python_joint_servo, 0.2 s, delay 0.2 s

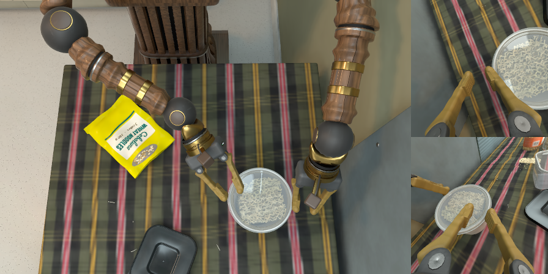R joints 83 -7 78 54 34 27 95, 665 178 125, 71 53 -45, 34 -83 -44, 26. L joints 108 31 39 57 -54 -37 4, 699 347 118, 49 -7 -87, -14 -99 0, 24. Torso joints 324. Camera 800 128 961, -30 -1 -95, 0 100 -1
right.servo_j([1.449, -0.114, 1.358, 0.947, 0.588, 0.469, 1.653])
right.gripper.move(0.026)
left.servo_j([1.887, 0.549, 0.684, 0.996, -0.943, -0.637, 0.068])
left.gripper.move(0.024)
torso.move(0.324)

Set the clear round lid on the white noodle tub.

right.servo_j([1.443, -0.085, 1.376, 0.989, 0.548, 0.479, 1.680])
right.gripper.move(0.000)
left.servo_j([1.876, 0.556, 0.704, 0.977, -0.941, -0.654, 0.050])
left.gripper.move(0.000)
